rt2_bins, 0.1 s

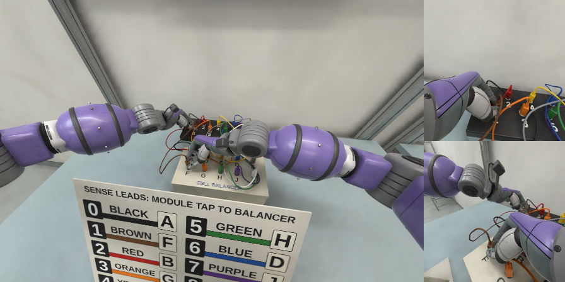R 423 71 126, -29 58 -76, 89 45 1, 1, tips 18 34 124, 17 56 126, 7 45 63, -10 43 56. L 614 77 114, 13 -63 -77, -98 -21 0, 0, tips 16 -37 124, 16 -59 125, 6 -45 63, -10 -43 56. Base. Head 0 46. Camera 148 0 508, 70 0 -72, 0 -100 0

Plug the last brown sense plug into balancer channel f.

0 128 128 128 128 128 128 255 127 119 131 126 138 131 128 128 130 128 128 130 128 128 128 128 128 128 255 128 128 128 128 128 128 128 128 128 128 128 128 128 128 128 128 128
